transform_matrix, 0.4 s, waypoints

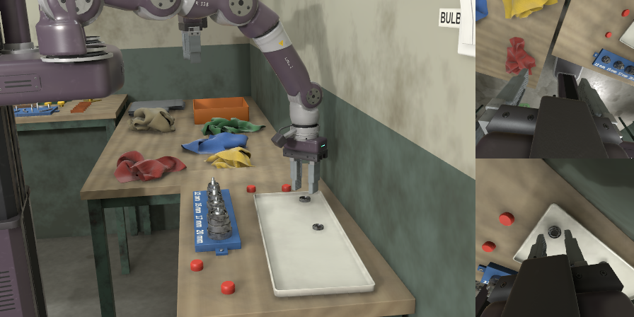R 552 -106 42, 0 0 -100, 58 -81 0, 36. L 361 249 332, 0 0 -100, 0 -100 0, 94. Base. Camera 82 -1241 473, 25 93 -28, 96 -27 -4
right matrix: 0.813 0.582 -0.004 0.552 0.582 -0.813 0.002 -0.106 -0.002 -0.004 -1.000 0.042; gripper: 0.036
left matrix: 1.000 0.000 0.004 0.361 0.000 -1.000 0.004 0.249 0.004 -0.004 -1.000 0.332; gripper: 0.094
base: 0.000 0.000 0.000

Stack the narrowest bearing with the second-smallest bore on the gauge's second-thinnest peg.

right matrix: 0.812 0.583 0.002 0.552 0.583 -0.812 0.001 -0.105 0.003 0.000 -1.000 0.016
left matrix: 1.000 0.000 0.005 0.361 0.000 -1.000 0.005 0.250 0.005 -0.005 -1.000 0.332
